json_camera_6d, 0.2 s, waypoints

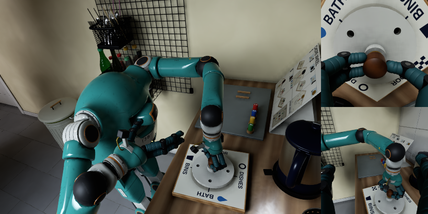R -8 66 632, 63 -48 61, 77 24 -59, 126, tips 0 -75 146, 12 74 147, -12 74 147. L 199 214 847, 15 79 59, -32 -52 79, 26, tips 0 24 129, 12 -19 131, -12 -20 131. Base. Camera 777, -15 -79 -59
{"right": {"position": [-0.008, 0.066, 0.632], "rotation": [-0.138, -0.841, -0.523, 0.766, 0.244, -0.594], "gripper": 0.126, "thumb": [0.000, -0.075, 0.146], "index": [0.012, 0.074, 0.147], "middle": [-0.012, 0.074, 0.147]}, "left": {"position": [0.199, 0.214, 0.847], "rotation": [-0.935, 0.309, -0.174, -0.321, -0.525, 0.789], "gripper": 0.026, "thumb": [0.000, 0.024, 0.129], "index": [0.012, -0.019, 0.131], "middle": [-0.012, -0.020, 0.131]}, "base": [0.000, 0.000, 0.000]}

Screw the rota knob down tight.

{"right": {"position": [-0.008, 0.065, 0.632], "rotation": [-0.141, -0.840, -0.524, 0.769, 0.241, -0.592], "gripper": 0.126, "thumb": [0.000, -0.075, 0.146], "index": [0.012, 0.074, 0.147], "middle": [-0.012, 0.074, 0.147]}, "left": {"position": [0.198, 0.214, 0.848], "rotation": [-0.844, 0.414, -0.342, -0.516, -0.451, 0.728], "gripper": 0.037, "thumb": [0.000, 0.030, 0.130], "index": [0.012, -0.025, 0.131], "middle": [-0.012, -0.026, 0.131]}, "base": [0.000, 0.000, 0.000]}
